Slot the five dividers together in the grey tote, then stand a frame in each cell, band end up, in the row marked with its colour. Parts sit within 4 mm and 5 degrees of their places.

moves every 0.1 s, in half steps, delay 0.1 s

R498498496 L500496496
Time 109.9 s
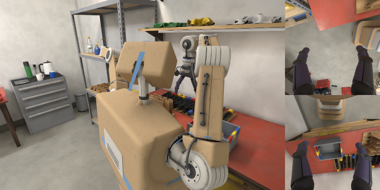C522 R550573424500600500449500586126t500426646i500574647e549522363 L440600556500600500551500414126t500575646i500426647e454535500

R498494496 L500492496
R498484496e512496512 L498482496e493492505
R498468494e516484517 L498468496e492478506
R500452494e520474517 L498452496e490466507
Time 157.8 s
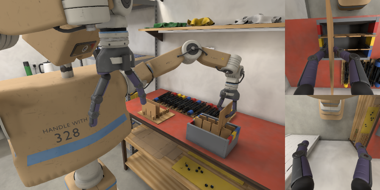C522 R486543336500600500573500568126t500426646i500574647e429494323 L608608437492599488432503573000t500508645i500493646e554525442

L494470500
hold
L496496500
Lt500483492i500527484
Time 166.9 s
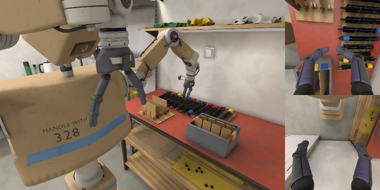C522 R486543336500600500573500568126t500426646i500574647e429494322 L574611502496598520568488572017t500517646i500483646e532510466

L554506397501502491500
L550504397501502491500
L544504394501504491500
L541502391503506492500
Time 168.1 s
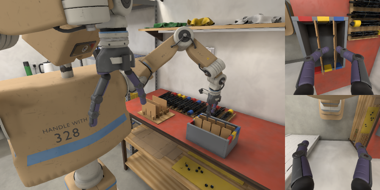C522 R486543336500600500573500568126t500426646i500574647e429494323 L596614453511596524571476566017t500517646i500483646e544510445

hold
L500514506t500498499i500503499
L507530510t500492497i500512496
L508538514t500497499i500505498
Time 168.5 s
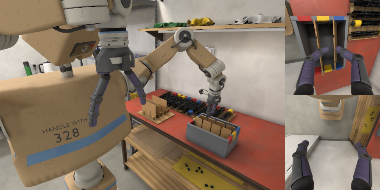C522 R486543336500600500573500568126t500426646i500574647e429494323 L596617453510597524571476566015t500516645i500484646e545511445

L509534511500500500500t500491497i500513495
L507530510t500501501i500500501
L503524507t500504502i500494503
L503520507i500491504
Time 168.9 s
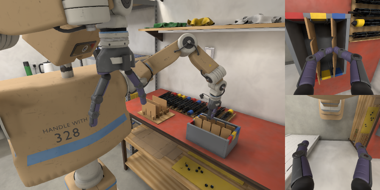C522 R486543336500600500573500568126t500426646i500574647e429494323 L599624456510597524571476566001t500511644i500493643e549517445

L502518506
L502510504
hold
hold
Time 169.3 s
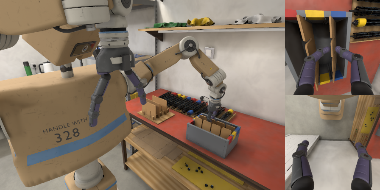C522 R486543336500600500573500568126t500426646i500574647e429494323 L600628457510597524571476566013t500515646i500486646e551521446

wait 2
Lt500496500i500505500
L496498500
L496500500t500496500i500505500
Lt500496500i500505500
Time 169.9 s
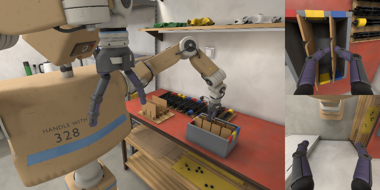C522 R486543336500600500573500568126t500426646i500574647e429494323 L600628457510597524571476566006t500512646i500489647e551521446

Lt500496500i500505500
L497494499t500496500i500505500
Lt500497498i500506497
L496490500t500490495i500516491
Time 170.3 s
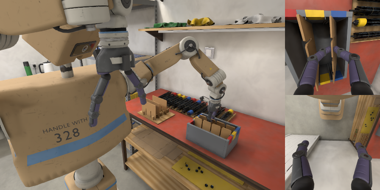C522 R486543336500600500573500568126t500426646i500574647e429494323 L600628456510597524571476566001t500510646i500492648e551521446

L496476502t500483491i500525485
L496458502498500501500t500482490i500526484
L497444499497500503500t500482490
L496436500495500504500
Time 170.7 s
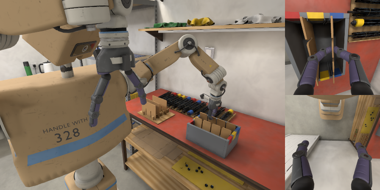C522 R486543336500600500573500568126t500426646i500574647e429494323 L600623457510597523571477566000t500508645i500494646e549519446

L496430502495500504500
L496426502494500507500
L498422501493500509500
L498420501491500510500
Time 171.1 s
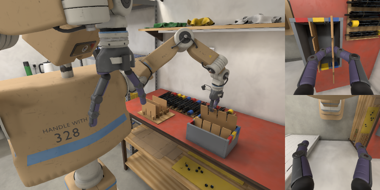C522 R486543336500600500573500568126t500426646i500574647e429494323 L600609457506598519572483567000t500508645i500494646e545512446

L497428499489500511500
L495440498488500514500
L492452497488500514500
L494462496489500511500
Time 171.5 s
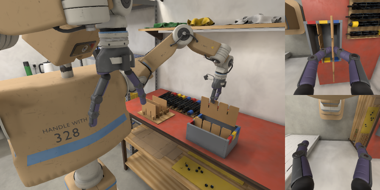C522 R486543336500600500573500568126t500426646i500574647e429494323 L599596456497599512573494568000t500508645i500494646e543508443

L495476498492500508500
hold
hold
hold
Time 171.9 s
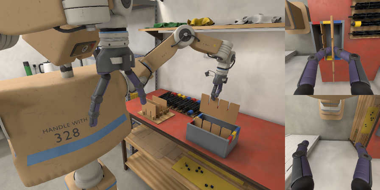C522 R486543336500600500573500568126t500426646i500574647e429494323 L599593456493599508573500568000t500508645i500494646e544508442

hold
L496496500
L494496500
hold
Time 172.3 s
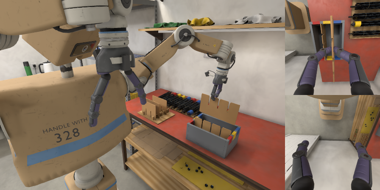C522 R486543336500600500573500568126t500426646i500574647e429494323 L599593456493599508573500568000t500508645i500494646e544508442

hold
L496496502
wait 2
L499512498499498503500
L500526496498496505500
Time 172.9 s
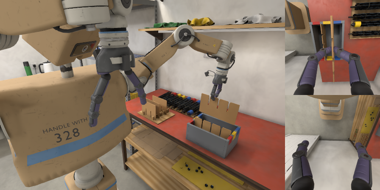C522 R486543336500600500573500568126t500426646i500574647e429494323 L599593456493599508573500568000t500508645i500494646e544508442

L500530496498498505500
L499522498499500503500
L497516499
L497512499
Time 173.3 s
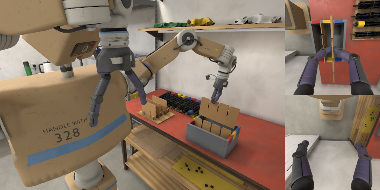C522 R486543336500600500573500568126t500426646i500574647e429494323 L600598455489599507572503569000t500508645i500494646e547512441

L498508496
L500506496
L500506496
L498508496
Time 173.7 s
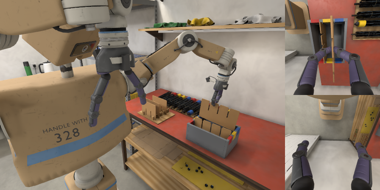C522 R486543336500600500573500568126t500426646i500574647e429494323 L600601455489599507572503569000t500508645i500494646e548514441

L497510499
L494514502497500499500
L493522503497500497500
L489528505496500495500
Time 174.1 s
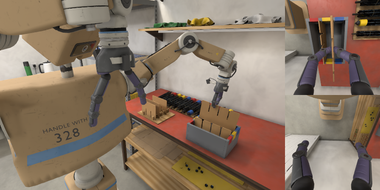C522 R486543336500600500573500568126t500426646i500574647e429494323 L600604454489599506572504569000t500508645i500494646e549515442

L490530507496500495500
L490532507496500495500
L492536506
L493540503
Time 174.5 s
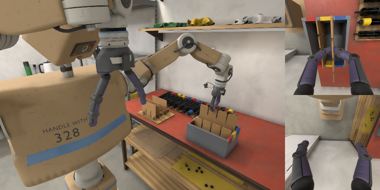C522 R486543336500600500573500568126t500426646i500574647e429494323 L599611455492600503572504569000t500508645i500494646e548517447

L496544502499500498500
L496546500
L496538502
L496530502
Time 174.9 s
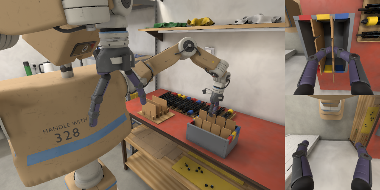C522 R486543336500600500573500568126t500426646i500574647e429494323 L599621456492600502572504569000t500508645i500494646e550522449

L496520500
L496514500
hold
L497498499
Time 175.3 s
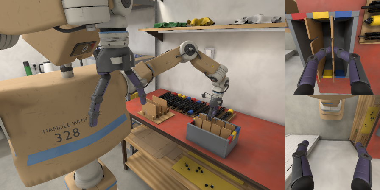C522 R486543336500600500573500568126t500426646i500574647e429494323 L599626456493600502572504569000t500508645i500494646e551526450

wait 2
Lt500491496i500513494
L496496500t500499500i500501500
L496494500t500502500i500498500
Lt500504500i500496500
L496494500t500504499
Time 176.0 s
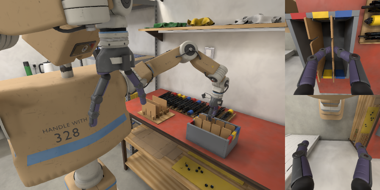C522 R486543336500600500573500568126t500426646i500574647e429494323 L599626456493600502572504569001t500510646i500492647e551526450

L496488502t500503500
L495470504500498500500i500497500
L492450508503496501500t500501501i500497500
L483436520504494505500
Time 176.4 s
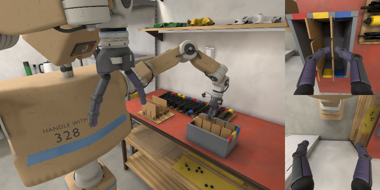C522 R486543336500600500573500568126t500426646i500574647e429494323 L599624456493600502572504569008t500513645i500489646e551525450

L470432537507490506500t500501500i500498500
L455438558508484509500t500501500
L442446574511480511500
L435458584510480513500
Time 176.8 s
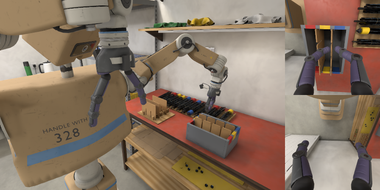C522 R486543336500600500573500568126t500426646i500574647e429494323 L594612463489599506567503574011t500515646i500486646e547517451

L431466588509482511500e481482512
L429478589508486509500
L428488587507490506500
L426500588504492505500
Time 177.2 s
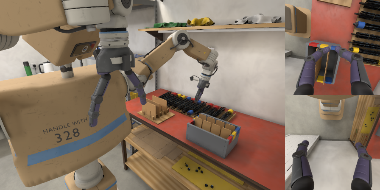C522 R486543336500600500573500568126t500426646i500574647e429494322 L581605481481598510557503582012t500515646i500486646e541512455

L425510590503492503500
L424518588
L425522586502498499500
L427524583501500497500
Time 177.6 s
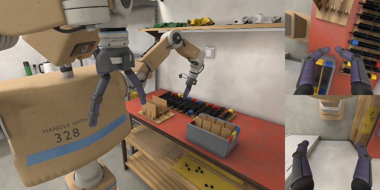C522 R486543336500600500573500568126t500426646i500574647e429494322 L567607499479597510552503585012t500515646i500486646e535512464

L425524584500502496500
L422522583500506496500
L421518581498508494500
L419514580496514491500
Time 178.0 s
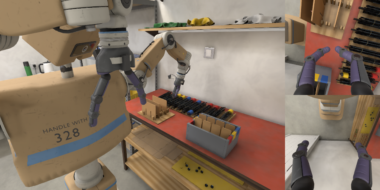C522 R486543336500600500573500568126t500426646i500574647e429494322 L552613517481598510554502584012t500515646i500486646e526514474

L414512580494520485500
L417506572493526483500
L424502561491528484500
L440498543491526489500
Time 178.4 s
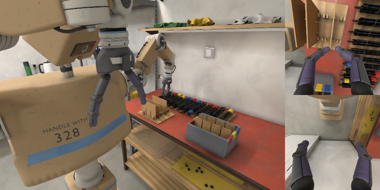C522 R486543336500600500573500568126t500426646i500574647e429494322 L537616533491599506564501576012t500515646i500486646e514516483

L456498529492522491500
L476496515
L491496504499504498500
L497496499
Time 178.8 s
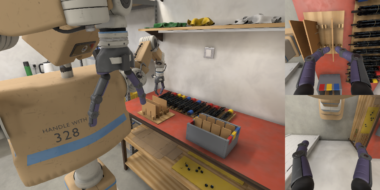C522 R486543336500600500573500568126t500426646i500574647e429495322 L528616539498600501575500566012t500515646i500486646e507519487

hold
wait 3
L500496500
hold
L499498498
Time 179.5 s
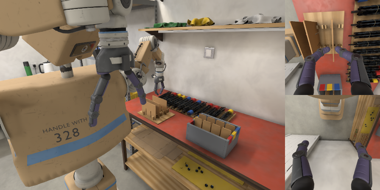C522 R486543336500600500573500568126t500426646i500574647e429494322 L528616540498600502575500566012t500515646i500486646e507519487

hold
hold
L497512499
L499528498
L499536498
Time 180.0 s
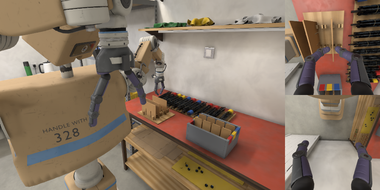C522 R486543336500600500573500568126t500426646i500574647e429494322 L528617539498600502575500566012t500515646i500486646e507519487

L497534499
L498530501
L497524499
L497512499
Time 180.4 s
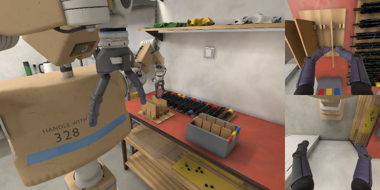C522 R486543336500600500573500568126t500426646i500574647e429494322 L528625539498600501575500566012t500515646i500486646e508524489

hold
hold
hold
L497498499t500496500i500504500
L497500499
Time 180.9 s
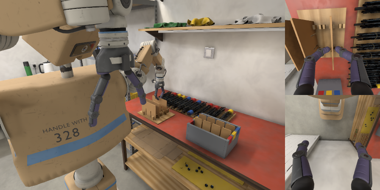C522 R486543336500600500573500568126t500426646i500574647e429494322 L528627539498600502575500566012t500515646i500486646e508525490

Lt500496500
Lt500496500i500504500
Lt500496500i500504500
Lt500496500i500504500
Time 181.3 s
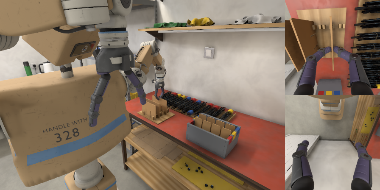C522 R486543336500600500573500568126t500426646i500574647e429494322 L528627539498600502575500566002t500510646i500490646e508525490

L497496499t500497499i500505498
L497492499t500491495i500515492
L497476499t500484491i500525486
L497456499t500483490i500526485
L499438498502500499500t500483491i500526485
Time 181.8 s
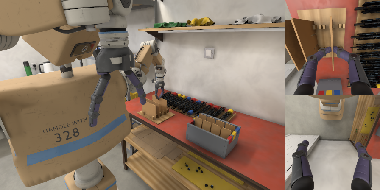C522 R486543336500600500573500568126t500426646i500574647e429494322 L528626539498600502575500566000t500507645i500492646e508524490

L504430494502498499500
L514430492503494501500
L529430486503488503500
L552436474505480507500
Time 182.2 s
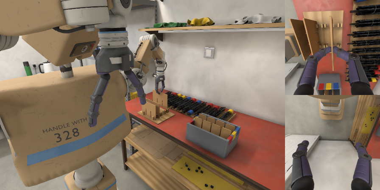C522 R486543336500600500573500568126t500426646i500574647e429494322 L530613539498600503574499567000t500507645i500493646e508516485

L572442461507472510500
L586452451508466509500
L589456443508462509500
L586460437506462508500
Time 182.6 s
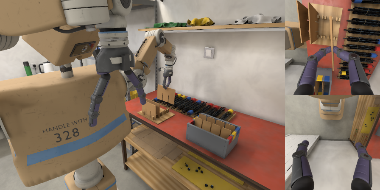C522 R486543336500600500573500568126t500426646i500574647e429494322 L543601532491599508561499579000t500507645i500493646e517510477

L582462433504462509500
L580466427501460508500
L574468423500460506500
L571470420499460503500
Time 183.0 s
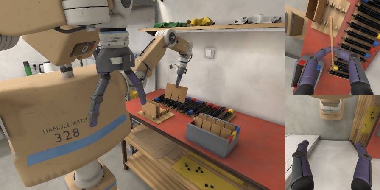C522 R486543336500600500573500568126t500426646i500574647e429494322 L561594518482598508537499593000t500507645i500493646e530511468

L565470416498462501500
L561472413500462500500
L560472410499460498500
L558476406498460496500
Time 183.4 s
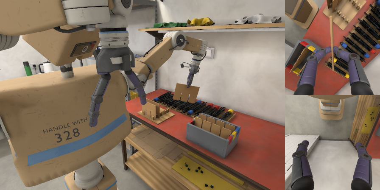C522 R486543336500600500573500568126t500426646i500574647e429494322 L575589501479598503510499599000t500507645i500493646e539513458

L555478403498460496500
L554482401498460494500
L553486399500460494500
L549490401501460491500
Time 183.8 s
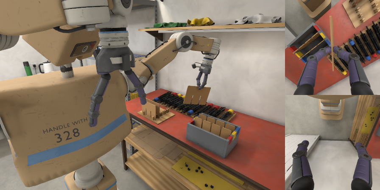C522 R486543336500600500573500568126t500426646i500574647e429494322 L587585481481598497482499598000t500507645i500493646e545514450

L548492397502460490500
L545496396503462488500
L541502398503464488500
L539504397505464487500
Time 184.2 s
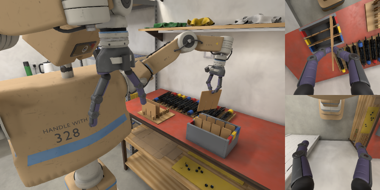C522 R486543336500600500573500568126t500426646i500574647e429494322 L598584460488599495455499590000t500507645i500493646e548514442

L536506405505466487500
L529504418504472490500
L519502442503480492500
L508500468502488495500
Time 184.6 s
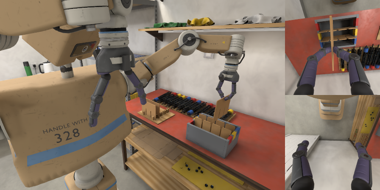C522 R486543336500600500573500568126t500426646i500574647e429494323 L606586440496600498436499577000t500507645i500493646e549514436

L500498489
hold
hold
hold
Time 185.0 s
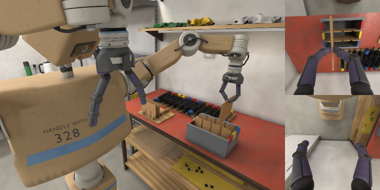C522 R486543336500600500573500568126t500426646i500574647e429494323 L608587436499600499432500573000t500507645i500493646e550515434

hold
L494496500
L492496501
hold
